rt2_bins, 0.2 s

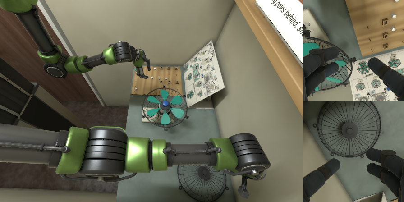R 785 -220 299, -5 2 -100, -95 30 5, 36, tips 0 -27 146, 12 26 147, -12 26 147. L 457 294 262, 34 1 -94, 36 92 14, 40, tips 0 29 146, 12 -28 147, -12 -28 146. Base. Camera 498 -269 877, -1 51 -86, 100 3 0

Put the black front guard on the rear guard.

0 128 128 109 128 128 128 182 128 128 128 128 128 128 128 128 128 128 128 110 128 128 128 176 128 128 128 128 128 128 128 128 128 128 128 128
